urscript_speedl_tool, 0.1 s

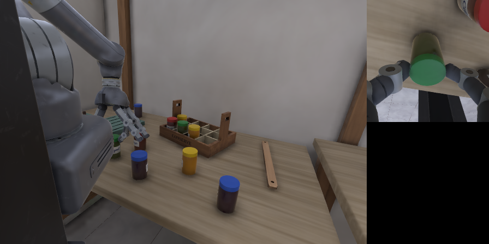R -243 279 604, 3 98 -21, 98 -7 -19, 43, tips 0 -35 176, 30 116 164, 0 32 178, -30 118 163. Base. Camera 364, 2 33 94, 100 -5 0

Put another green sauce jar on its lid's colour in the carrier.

speedl(in_tool([0.001, 0.093, -0.081, -0.04, 0.01, -0.17]), a=5)
rq_move(208)
set_thumb([0.000, 0.000, 0.000])
set_index([0.000, -0.014, 0.006])
set_middle([0.000, 0.000, 0.000])
set_ring([0.000, -0.024, 0.020])
set_base([0.000, 0.000, 0.00])
